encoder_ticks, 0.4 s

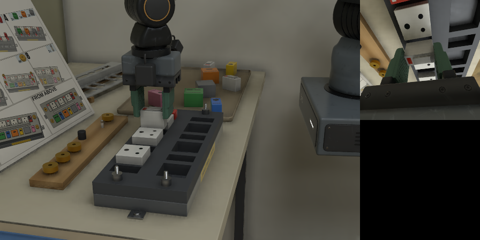R joints -31 36 91 0 53 128, 491 260 87, -1 0 -100, -99 12 1, 44. Torso joints 475. Base. Camera 345 1098 381, 11 -93 -35, -99 -11 -1
1695,2462,3082,2050,2652,3505,44,475,0,0,2048

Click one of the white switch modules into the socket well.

1694,2468,3082,2050,2646,3506,34,475,0,0,2048
